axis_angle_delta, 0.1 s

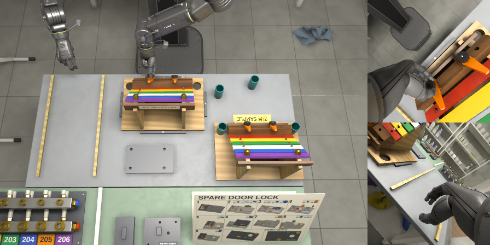R 449 -374 91, 10 0 -100, 98 20 10, 30, tips 13 18 104, 20 61 105, 5 61 106, -8 34 56, -18 33 50. L 508 -48 96, 78 -4 -62, 62 -4 78, 16, tips 13 -25 104, 20 -52 105, 6 -55 105, -8 -36 47, -18 -35 42. Base. Camera 1127 77 1246, -34 1 -94, 1 100 0

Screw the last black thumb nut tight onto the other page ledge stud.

right position: 0.0 -0.1 -0.1; rotation: 0.49 0.79 0.38 0.1; gripper: 3.0; thumb: 0.0 0.0 0.0; index: 0.0 -0.1 0.0; middle: 0.0 0.0 0.0; ring: 0.0 0.0 0.0; little: -0.1 0.0 0.0
left position: 0.2 -0.1 0.1; rotation: 0.77 -0.01 -0.64 34.7; gripper: 0.1; thumb: 0.0 -1.0 -0.3; index: 0.0 0.5 -0.2; middle: -0.1 1.0 -0.3; ring: 0.0 0.0 0.0; little: 0.1 0.1 0.1
base: 0.0 0.0 0.0
